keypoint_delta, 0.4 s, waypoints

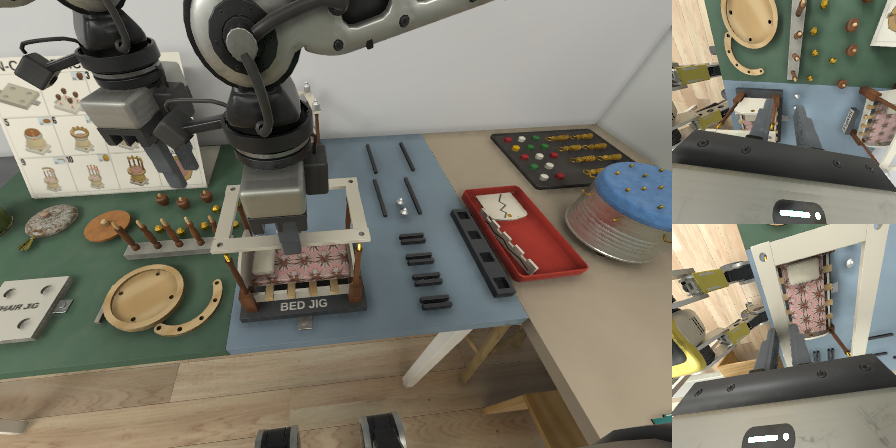R -53 251 200, 0 100 0, -10 0 99, 17. L -216 234 305, 0 100 0, 7 0 100, 29. Base. Head -6 49. Camera 444, 0 75 66, 100 0 0

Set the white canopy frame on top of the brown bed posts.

R500513501498500516501500484 L500500500 B500500500
